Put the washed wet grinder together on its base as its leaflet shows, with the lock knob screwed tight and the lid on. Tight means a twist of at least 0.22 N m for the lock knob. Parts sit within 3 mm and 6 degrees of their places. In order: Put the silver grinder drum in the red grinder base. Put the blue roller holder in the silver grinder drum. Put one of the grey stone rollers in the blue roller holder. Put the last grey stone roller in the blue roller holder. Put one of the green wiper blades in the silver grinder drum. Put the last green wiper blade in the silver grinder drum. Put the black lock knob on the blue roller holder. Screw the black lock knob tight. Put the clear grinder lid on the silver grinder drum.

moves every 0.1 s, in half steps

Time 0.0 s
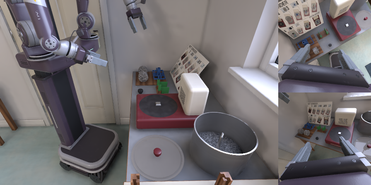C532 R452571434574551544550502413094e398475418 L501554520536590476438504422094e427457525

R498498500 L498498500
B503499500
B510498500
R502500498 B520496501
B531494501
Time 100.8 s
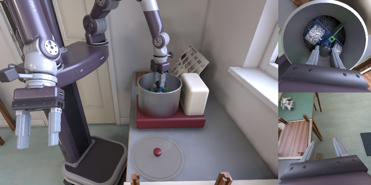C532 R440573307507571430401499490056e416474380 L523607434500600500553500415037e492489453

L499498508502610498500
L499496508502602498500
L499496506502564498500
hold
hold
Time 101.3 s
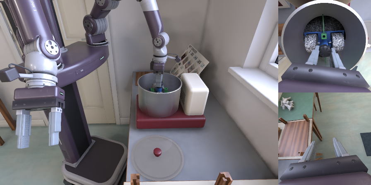C532 R440573308507571430401499490056e416474380 L523608435500600500476500403037e492489453

hold
L499496506502500500513
hold
hold
hold
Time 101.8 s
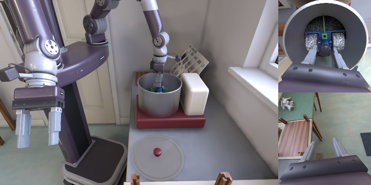C532 R440573308507571430401499490056e416474380 L523607435500600500476500403050e492489453

L500500500500474498500
L500500500498432500500
L498498502498402500500
L497498504498392500500
L498498502500390500500
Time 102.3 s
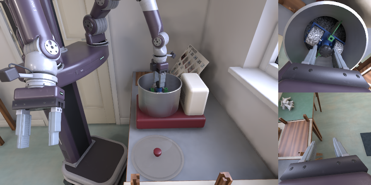C532 R440573308507571430401499490056e416474379 L523607435501600500548500412050e492489453

L500498502500390502500
L500498502498392502500
L500500502498392500500
L498498502498390500500
L498498502498390500500
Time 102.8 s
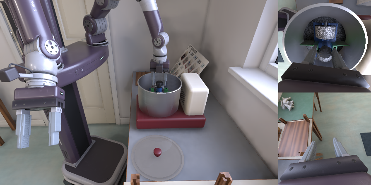C532 R440573308507571430401499490056e416474379 L523607435501600500599499485050e492489453

L498498502500392502500
L500498500500390502500
L500498500498390500500
L498498502498392500500
L497498504498392500500
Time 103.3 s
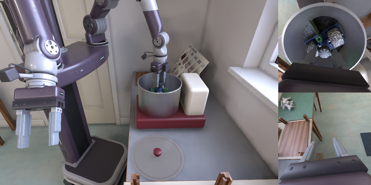C532 R440573308507571430401499490056e416474379 L523607435501600500565499576050e492489453

Re500500500 L498498502498390502500e507496497
L498500502498392502500
L500500502498392500500
L500498502498390500500
L498498502498390500500
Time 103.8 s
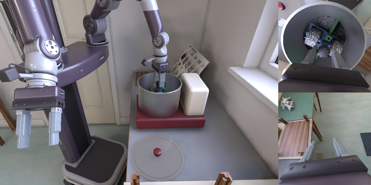C532 R440573308507571430401499490056e416474379 L523607435501600500459500591050e492489453

L498498502498390502500
L498498502498392502500
L500498502500392500500
L500498502500392500500
L498498502498392500500
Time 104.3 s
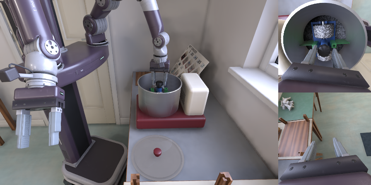C532 R440573308507571430401499490056e416474379 L523607435500600501403500523050e492489453

L498498502498390500500
L498498502498390500500
L500498500498390500500
L500498500498416500500
L500500502500460500500
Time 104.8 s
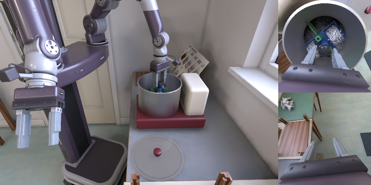C532 R440573308507571430401499490056e416474379 L523607435501600500428500431050e492489453

hold
L498498502
L498498502500500500460
L498498502500500500460
L498498502500500500461
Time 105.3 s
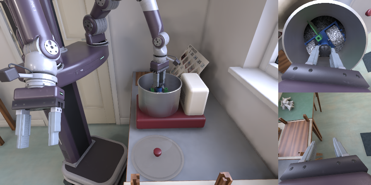C532 R440573308507571430401499490056e416474380 L523607435500600500429501430037e492489453

hold
L498498502500526500500
L498498502500568500500
L498498502500598500500
L498498502502608498500
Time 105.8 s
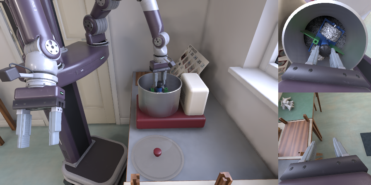C532 R441573308507571430401499490056e416474380 L524607435500600500403500476037e492489453

L496498501502610498500
L496498501502610498500
L494498501502610498500
L494498501500610498500
L494498501500608500500
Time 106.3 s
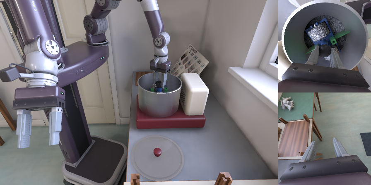C532 R441573308507571430401499490056e416474380 L524607435500600500429500570037e492489453

L491498503500610500500
L491498503502610498500
L491498503502610498500
L489498504502610500500
L489498506502608502500
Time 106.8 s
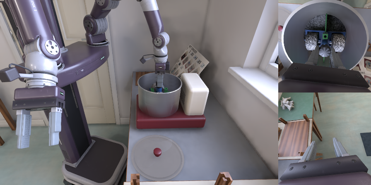C532 R441573308507571430401499490056e416474380 L524607435502600499523500597037e492489453

L489498506504610503500
L490498508504610501500
L490498508506610501500
L490498508506610501500
L492498509506610499500
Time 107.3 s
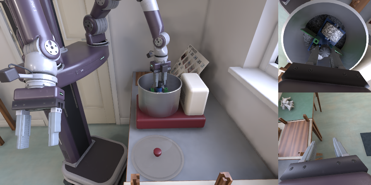C532 R440573307507571430401499490056e416474380 L524608434500600499595500531036e492489453

L492498511504608499500
L494496511504608499500
L494496509504608499500
Re502500498 L496496509504610499500e505496497
L496496509503608496500
